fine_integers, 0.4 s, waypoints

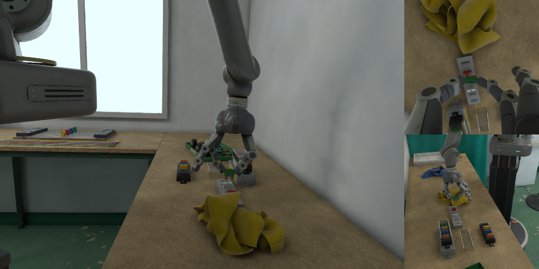R 481 -267 118, -1 6 -100, -20 98 6, 24, tips 0 -26 176, 30 96 176, 0 22 178, -30 96 175. Base. Camera -237 -450 338, 92 35 -17, 36 -93 3
48128,-26697,11840,3234,-31211,-895,2414,0,-2565,17555,3034,9559,17560,0,2179,17778,-3034,9607,17548,0,0,0

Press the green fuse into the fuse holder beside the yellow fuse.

50771,-22452,11840,-7227,-30667,-883,950,0,-1913,17350,3034,9417,17586,0,1141,17441,-3034,9489,17588,29,0,1
